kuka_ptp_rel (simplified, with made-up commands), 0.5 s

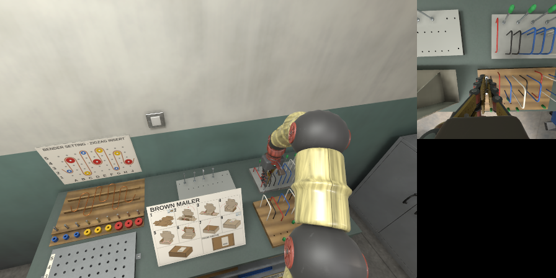R joints 26 24 32 83 0 42 -26, 573 -271 1061, -1 0 -100, 0 -100 0, 4. Torso joints 399. Base. Camera 60 166 1898, 72 -19 -67, -25 -97 0

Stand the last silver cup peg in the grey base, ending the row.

PTP_REL {A1 -8.23, A2 10.61, A3 -3.53, A4 -11.02, A5 -0.12, A6 3.87, A7 8.05}
GRIP(0.0)
